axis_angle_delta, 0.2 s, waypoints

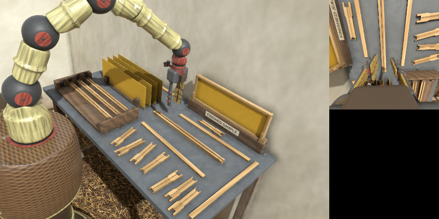R 638 -231 158, -1 1 -100, -99 10 1, 41. Base. Camera -273 -904 895, 64 51 -58, 66 -74 8

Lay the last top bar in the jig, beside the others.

position: 0.3 -0.7 0.1; rotation: -0.93 -0.36 0.01 0.5
base: 0.0 0.0 0.0
